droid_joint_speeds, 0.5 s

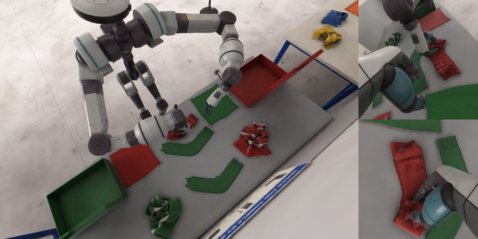R joints 85 30 -84 109 66 -88 24, 532 -10 859, -35 -46 -82, 48 66 -58, 22, tips 22 37 153, 30 79 154, 6 80 154. L joints 78 68 -63 113 101 -62 -41, 591 252 990, 0 1 -100, -20 98 1, 45, tips 21 -25 153, 30 -90 154, 6 -91 154. Torso joints 499. Base. Camera 948 -192 1988, -38 20 -90, 59 80 -7

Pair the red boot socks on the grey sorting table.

[0.00, 0.02, 0.01, 0.04, 0.01, -0.01, 0.01, 0.72, 0.000, 0.002, -0.001, 0.002, -0.002, 0.000, 0.000, -0.004, 0.000, 0.00, 0.00, 0.00, 0.00, 0.00, 0.00, 0.00, 0.62, 0.000, 0.000, 0.000, 0.000, 0.000, 0.000, 0.000, 0.000, 0.000, 0.000, 0.000, 0.000, 0.000]
